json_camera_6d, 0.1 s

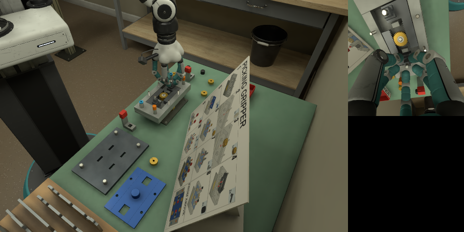R -13 -130 857, 6 72 69, 27 -68 68, 26, tips 0 -21 147, 20 -7 147, 12 17 146, -13 17 147, -20 -7 146. Base. Camera 636, -2 -68 -73
{"arm": {"position": [-0.013, -0.130, 0.857], "rotation": [-0.960, -0.148, 0.240, 0.275, -0.677, 0.683], "gripper": 0.026, "thumb": [0.000, -0.021, 0.147], "index": [0.020, -0.007, 0.147], "middle": [0.012, 0.017, 0.146], "ring": [-0.013, 0.017, 0.147], "little": [-0.020, -0.007, 0.146]}, "base": [0.000, 0.000, 0.000]}

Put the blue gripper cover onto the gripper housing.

{"arm": {"position": [-0.024, -0.112, 0.818], "rotation": [-0.960, -0.155, 0.233, 0.275, -0.679, 0.680], "gripper": 0.031, "thumb": [0.000, -0.023, 0.147], "index": [0.022, -0.007, 0.147], "middle": [0.013, 0.019, 0.146], "ring": [-0.013, 0.018, 0.147], "little": [-0.021, -0.007, 0.146]}, "base": [0.000, 0.000, 0.000]}
